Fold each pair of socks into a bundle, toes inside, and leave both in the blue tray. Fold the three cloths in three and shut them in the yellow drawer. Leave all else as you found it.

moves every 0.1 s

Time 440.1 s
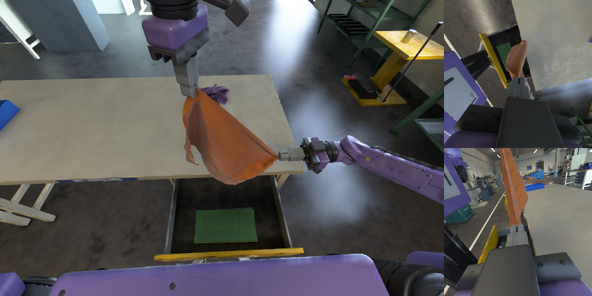C554 R546613324401510497497500600002e631572257 L484551322500600500544500590002e428502259 E497554

hold
hold
hold
hold
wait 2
R496502505499499499500 L499496500500501500500
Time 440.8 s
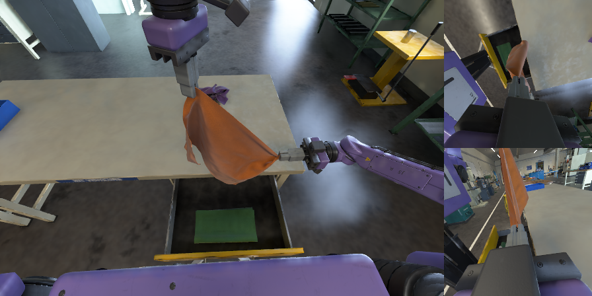C554 R546613324401510497497500600002e631572257 L484551322500600500544500590002e428502259 E497554

R489503510 L498494501500502500500
R478505517499498498500 L498490501500503500500
R470506523500498498500 L497487502500504500500
R464508525500497498500 L497486502500505500500
R461509525500497498500e479501544 L497486501500505500500
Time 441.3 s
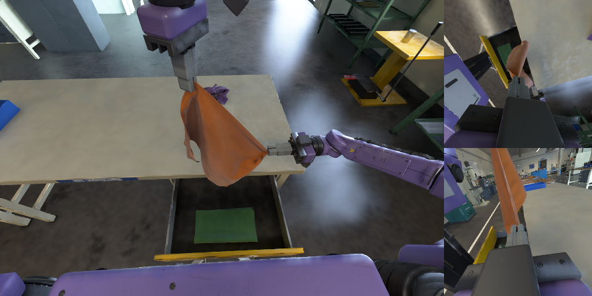C554 R537615331401510493493500600002e628571267 L483547322500600501547500588002e429502259 E497554

R459511522500496498500e478504542 L498487500499505500500
R458513521 L499488500499505500500
R456514518500496499500 L500489500
R456516516500496499500 L500490500500504499500
R455515513500496499500 L499491499500503499500
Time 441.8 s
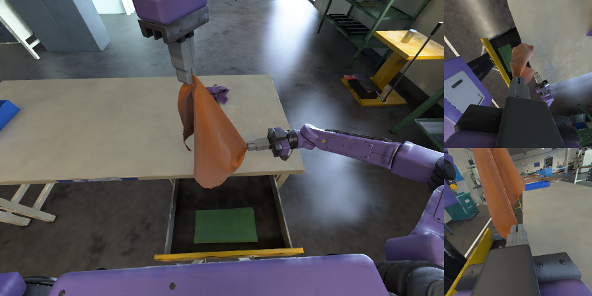C554 R520619339401510487487500599002e618573284 L483543322500600500552500585002e430502259 E497554

R455515510500496499500 L499492499500503499500
R454514507500496498500 L499493499
R454514504500496498500 L500493499
R456513501500496498500
R459512499500496498500
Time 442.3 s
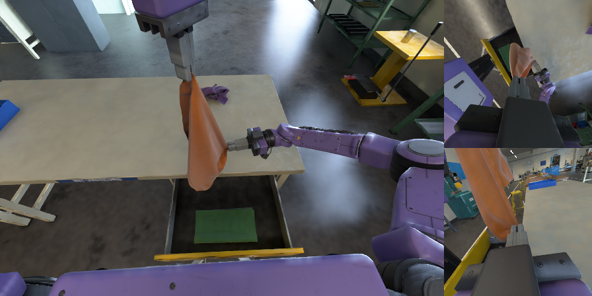C554 R505623341402510482482500598002e607576295 L483542322500600500554500584002e430502259 E497554

R465509497 L500496499
R473507497500498498500
R483505497
R491504499500499499500
hold
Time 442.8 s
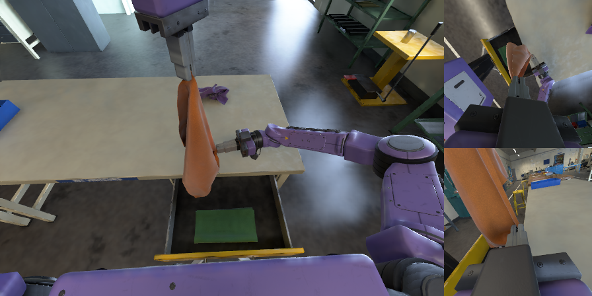C554 R495625340403510479479500598002e601578300 L483542322500600500554500584002e430502259 E497554

hold
hold
hold
hold
hold
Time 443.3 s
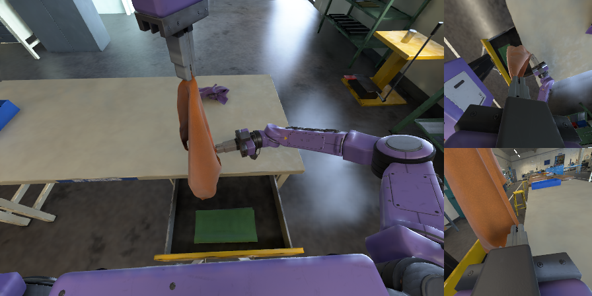C554 R494625340403510478478500598002e600579300 L483542322500600500554500584002e430502259 E497554

hold
hold
hold
hold
hold
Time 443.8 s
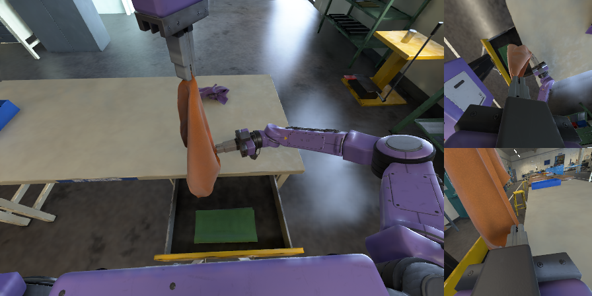C554 R494625340403510478478500598002e600579300 L483542322500600500554500584002e430502259 E497554

hold
hold
hold
hold
R501502500500500498534
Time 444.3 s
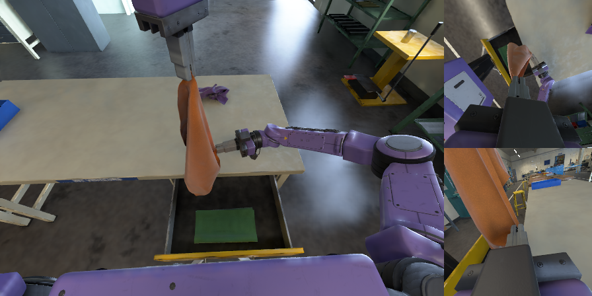C554 R494625340403510478478500598002e600579300 L483542322500600500554500584002e430502259 E497554

R505499500
R509493499500501499500
R517487497501502499500
R524484496501504499500
R530483494501505500500 L500500500
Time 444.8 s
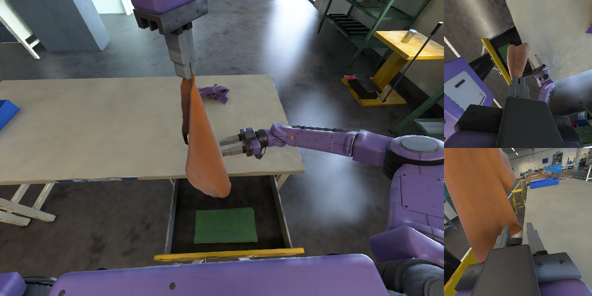C554 R500622339403512481481500598036e604576297 L483541322500600500554500584002e430502259 E497554

R532484492500506500500
R531484489500506500500
R529484487500506499500
R527483484500506498500
R526482482500506498500
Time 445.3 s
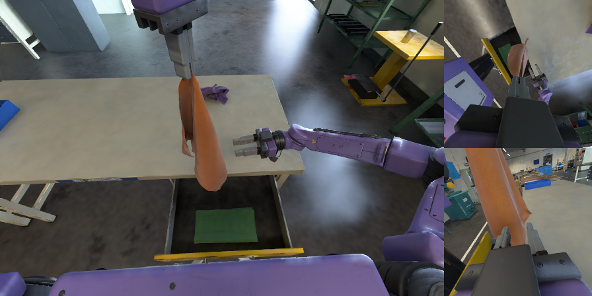C554 R511616335401513490490500599036e616572287 L483541322500600500554500584002e430502259 E497554

R523482481500505498500
R520483481500505499500
R515486483500504499500
R511489486500503499500
R506493490
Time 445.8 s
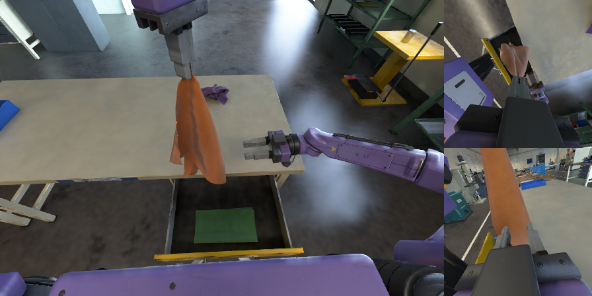C554 R518611329401515496496500600036e624569275 L483541322500600500554500584002e430502259 E497554

R503496495
hold
hold
hold
hold
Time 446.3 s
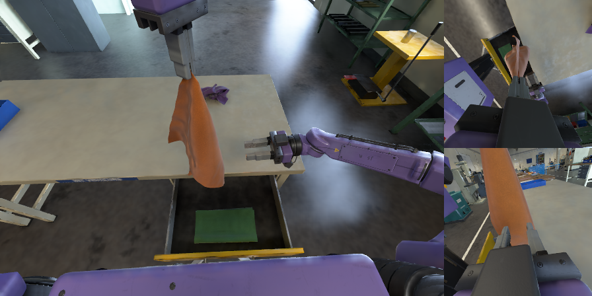C554 R518610327401515496496500600036e625569273 L483541322500600500554500584002e430502259 E497554

hold
hold
hold
hold
hold
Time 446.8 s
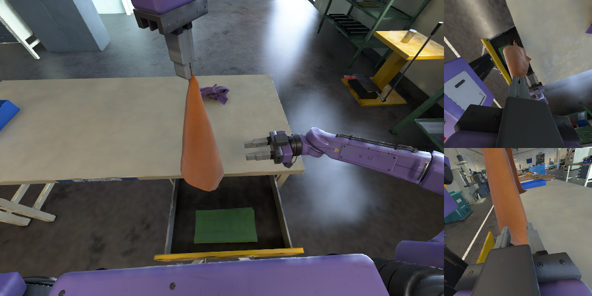C554 R518610327401515496496500600036e625569273 L483541322500600500554500584002e430502259 E497554

hold
hold
hold
hold
hold
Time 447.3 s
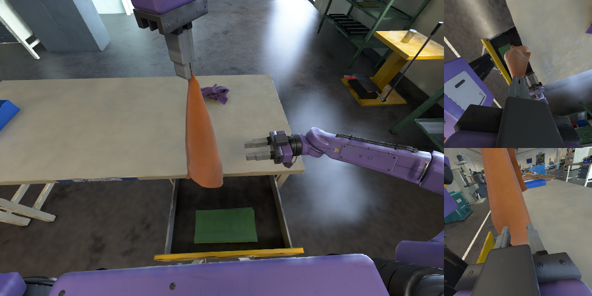C554 R518610327401515496496500600036e625569273 L483541322500600500554500584002e430502259 E497554

hold
hold
hold
hold
hold
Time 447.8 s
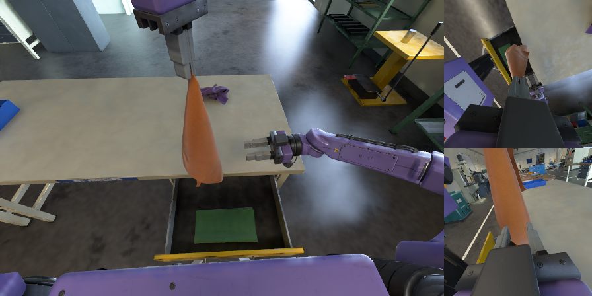C554 R518610327401515496496500600036e625569273 L483541322500600500554500584002e430502259 E497554

hold
hold
hold
hold
hold
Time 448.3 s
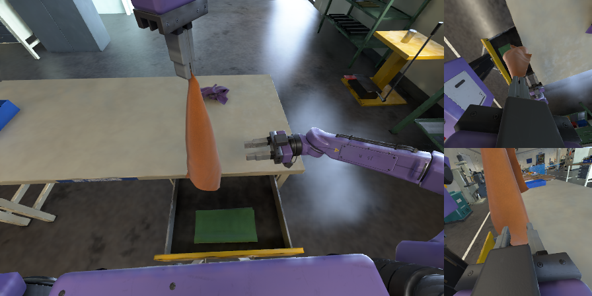C554 R518610327401515496496500600036e625569273 L483541322500600500554500584002e430502259 E497554

hold
hold
hold
hold
hold
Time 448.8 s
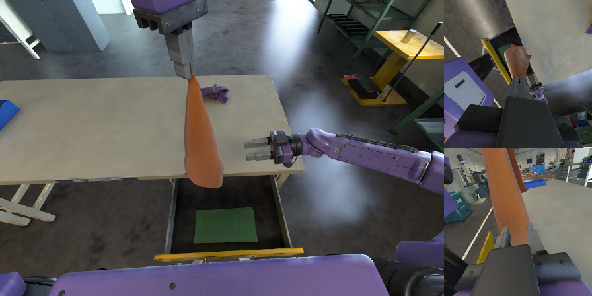C554 R518610327401515496496500600036e625569273 L483541322500600500554500584002e430502259 E497554

hold
hold
hold
hold
hold
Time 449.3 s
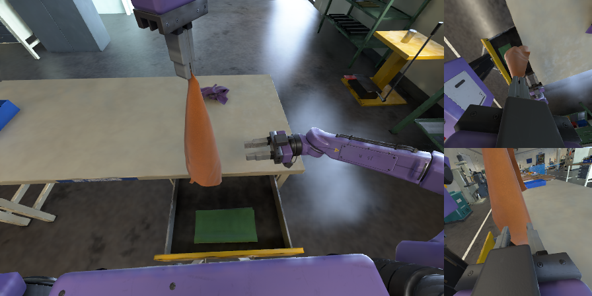C554 R518610327401515496496500600036e625569273 L483541322500600500554500584002e430502259 E497554

hold
hold
hold
hold
hold
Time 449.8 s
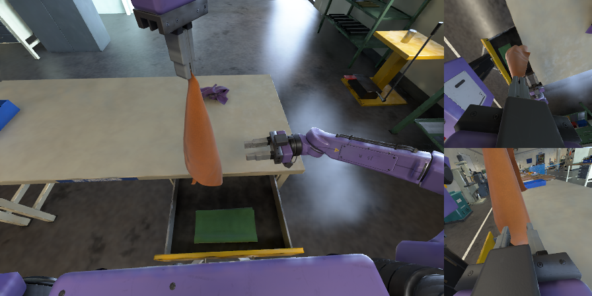C554 R518610327401515496496500600036e625569273 L483541322500600500554500584002e430502259 E497554

hold
hold
hold
hold
hold
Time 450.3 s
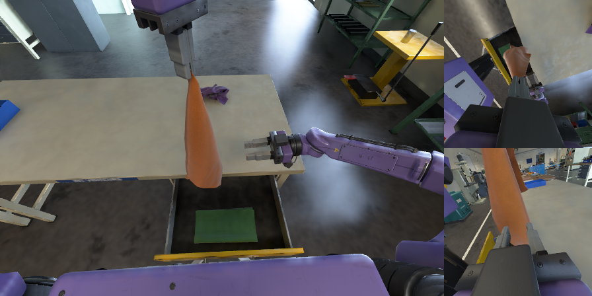C554 R518610327401515496496500600036e625569273 L483541322500600500554500584002e430502259 E497554

hold
hold
hold
hold
hold
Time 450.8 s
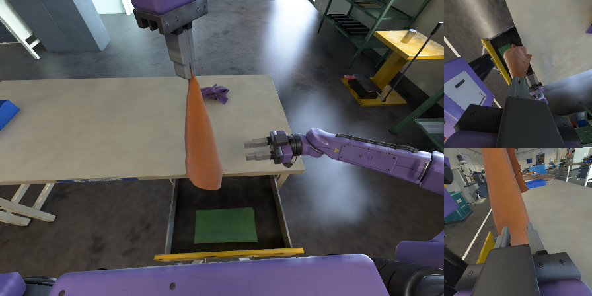C554 R518610327401515496496500600036e625569273 L483541322500600500554500584002e430502259 E497554

hold
hold
hold
hold
hold
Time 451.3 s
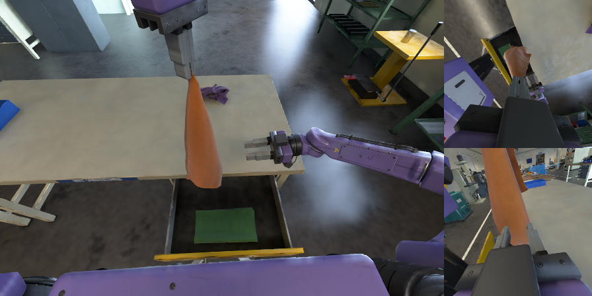C554 R518610327401515496496500600036e625569273 L483541322500600500554500584002e430502259 E497554

hold
hold
hold
hold
hold
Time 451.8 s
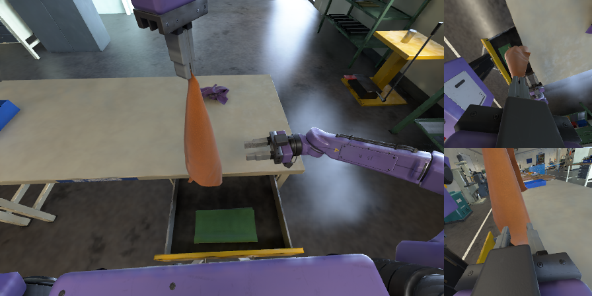C554 R518610327401515496496500600036e625569273 L483541322500600500554500584002e430502259 E497554

hold
hold
hold
hold
hold
hold
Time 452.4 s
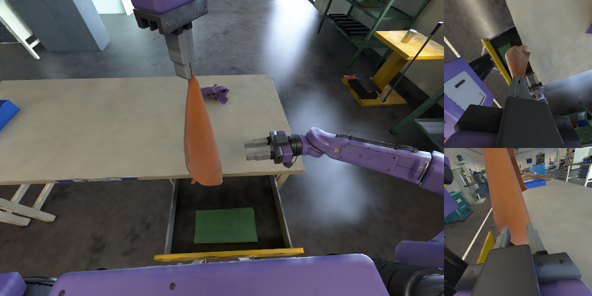C554 R518610327401515496496500600036e625569273 L483541322500600500554500584002e430502259 E497554

hold
hold
hold
hold
hold
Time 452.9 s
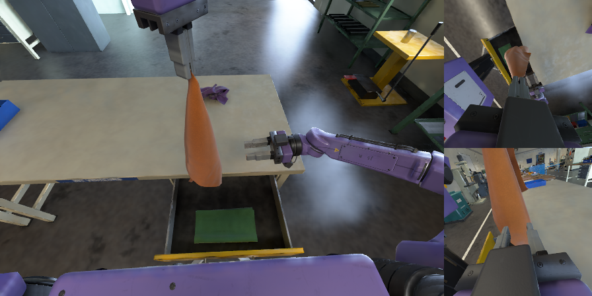C554 R518610327401515496496500600036e625569273 L483541322500600500554500584002e430502259 E497554

hold
hold
hold
hold
hold
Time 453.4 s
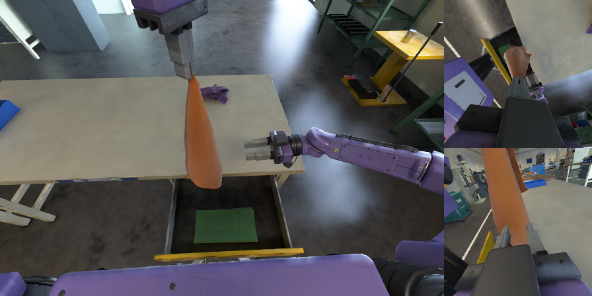C554 R518610327401515496496500600036e625569273 L483541322500600500554500584002e430502259 E497554

hold
hold
hold
hold
R500498499 L500500500500504500500
R500496499 L500500500500507500500
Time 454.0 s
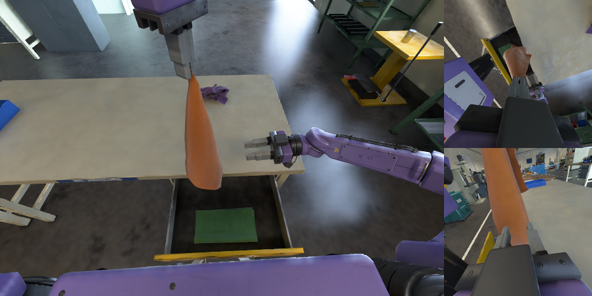C554 R518610327401515496496500600036e625569273 L483541322500600500554500584002e430502259 E497554

R500493498500500499500 L500500500500513500500
R500491497 L500500499500517500500e493503507
R500490497 L499500499500520500500
R499490497500500498500 L499500499500521500500
R499489497 L499500500500521500500
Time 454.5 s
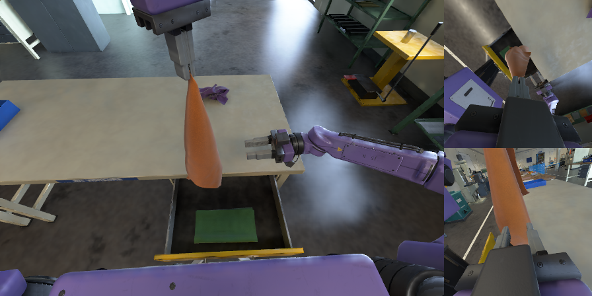C554 R519607326401516496496500600036e626568271 L483541322500600500571500571002e427504261 E497554

R499489497500500498500 L500500500500521500500
R500489497 L500500500500522500500e493505509
R500488497500500498500 L500500500500522500500
R499488496 L500500500500522500500
R499488496 L500500500500522500500
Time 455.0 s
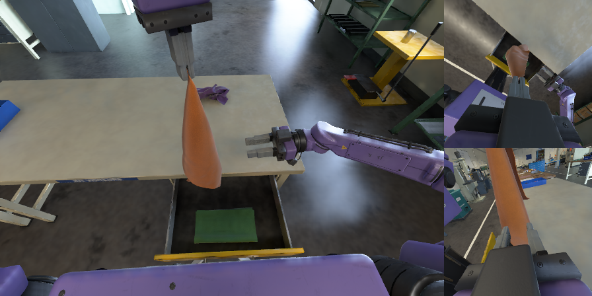C554 R518603325402519496496500600036e627566269 L483541322500600500588500548002e425505264 E497554

R499489497501500499500 L500500500500521500500
R499489497501500499500 L501500499500521500500e494506509
R499489497500500498500 L500500500500521501500
R499489497 L500500500500522501500
R500488497500500498500 L500500500500522500500
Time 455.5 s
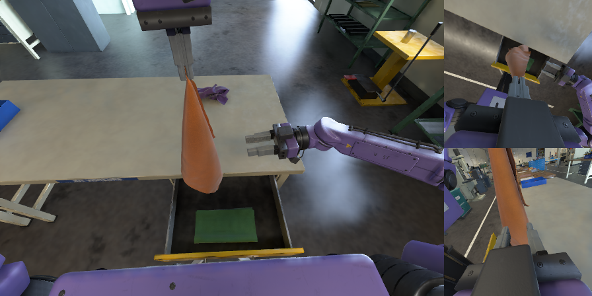C554 R518599324402521496496500600036e628565267 L483541322500600500597500524002e423507268 E497554

R500489497 L500500500500522500500
R499488496 L500500499500522500500
R499489496500500499500 L500500499500521500500e495507509
R499489497500500498500 L500500499500520500500
R500490498 L500500500500518500500
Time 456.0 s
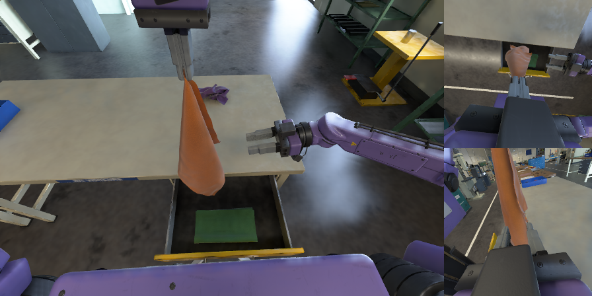C554 R518594323403523496496500600036e628564266 L483541322500600500600500493002e421510271 E497554

R500492498 L500500500500515500500
R500494498 L500500500500512500500
L500499500500508500500
hold
hold
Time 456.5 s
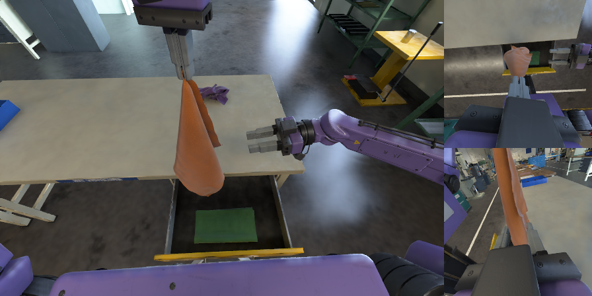C554 R518592322403524496496500600036e629564265 L483541322500600500598500478002e420511272 E497554

L500500500
hold
hold
hold
hold
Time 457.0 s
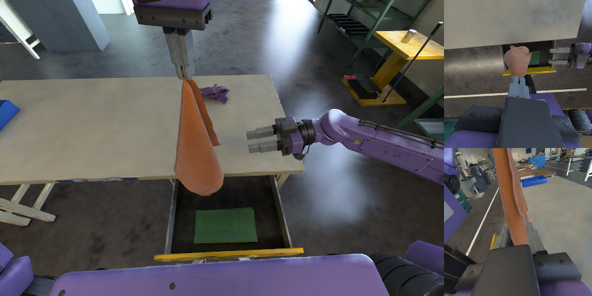C554 R518592322403524496496500600036e629564265 L483541322500600500597500477002e421511272 E497554

hold
hold
hold
hold
hold
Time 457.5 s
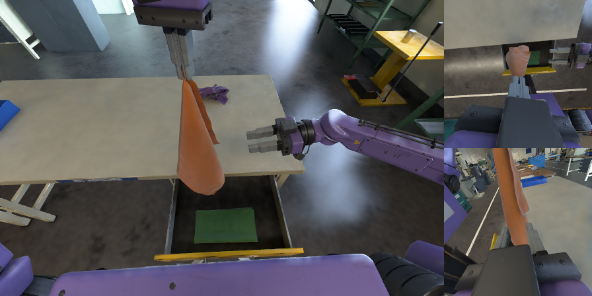C554 R518592322403524496496500600036e629564265 L483541322500600500597500477002e421511272 E497554

hold
hold
hold
hold
hold
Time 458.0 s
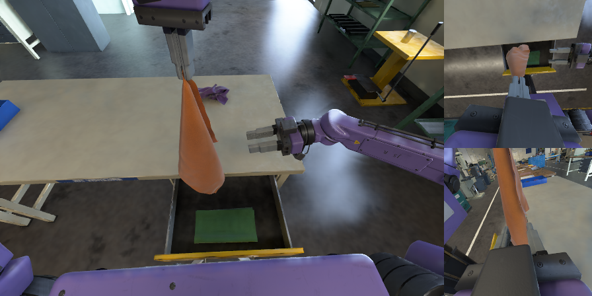C554 R518592322403524496496500600036e629564265 L483541322500600500597500477002e421511272 E497554

hold
hold
hold
hold
hold
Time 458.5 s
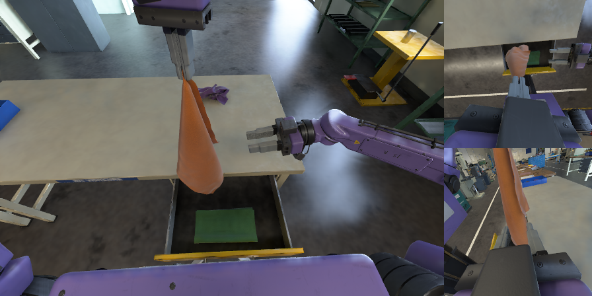C554 R518592322403524496496500600036e629564265 L483541322500600500597500477002e421511272 E497554

hold
hold
hold
hold
hold
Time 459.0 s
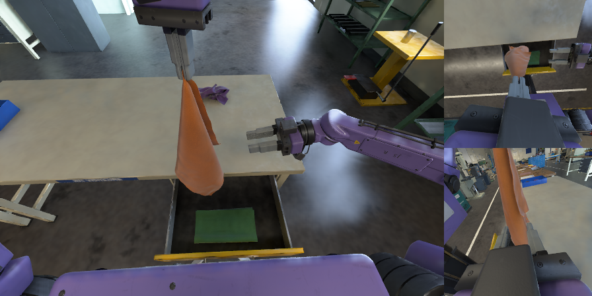C554 R518592322403524496496500600036e629564265 L483541322500600500597500477002e421511272 E497554

hold
hold
hold
hold
hold
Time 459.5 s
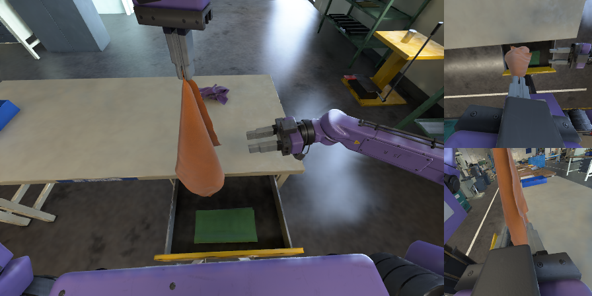C554 R518592322403524496496500600036e629564265 L483541322500600500597500477002e420511272 E497554

hold
hold
hold
hold
hold
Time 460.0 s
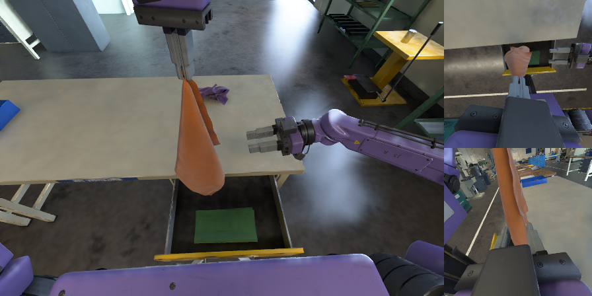C554 R518592322403524496496500600036e629564265 L483541322500600500597500477002e420511272 E497554

hold
hold
hold
hold
hold
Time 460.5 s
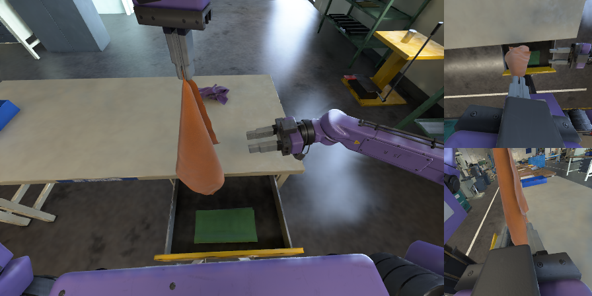C554 R518592322403524496496500600036e629564265 L483541322500600500597500477002e421511272 E497554

hold
hold
hold
hold
hold
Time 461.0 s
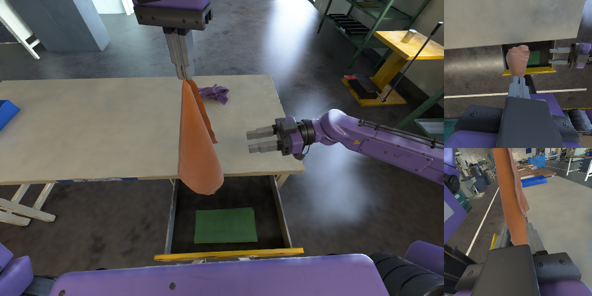C554 R518592322403524496496500600036e629564265 L483541322500600500597500477002e420511272 E497554

hold
hold
hold
hold
hold
R489500505500500497494
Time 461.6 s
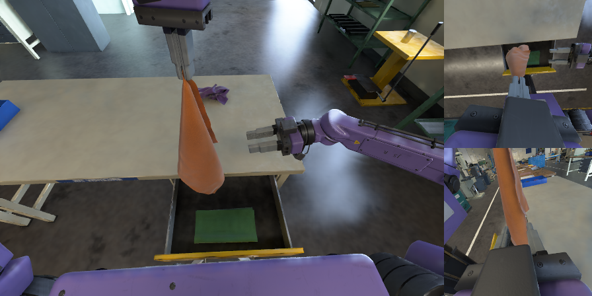C554 R518592322403524496496500600036e629564265 L483541322500600500597500477002e420511272 E497554

R478501510501500494500
R469502513501500492500
R465503512501500492500
R464506507
R466508502
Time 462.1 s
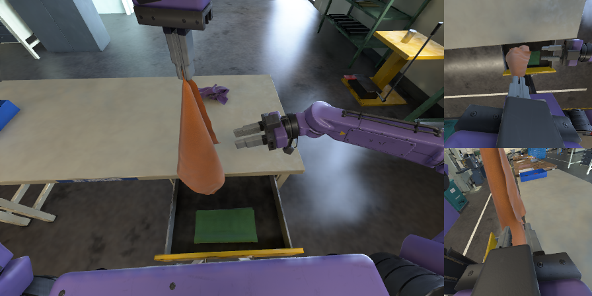C554 R508593326405532496496500600030e623558275 L483541322500600500597500477002e421511272 E497554

R475508499
hold
hold
hold
hold
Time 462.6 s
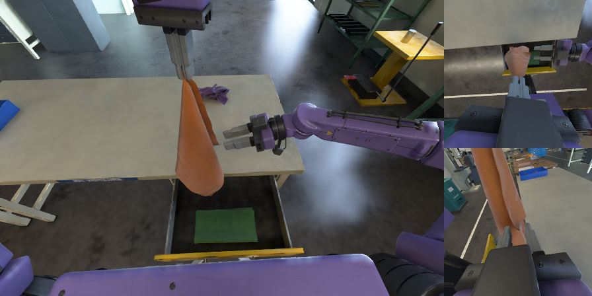C554 R501595326405532496496500600030e619557280 L483541322500600500597500477002e421511272 E497554

hold
hold
hold
hold
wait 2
R492503499
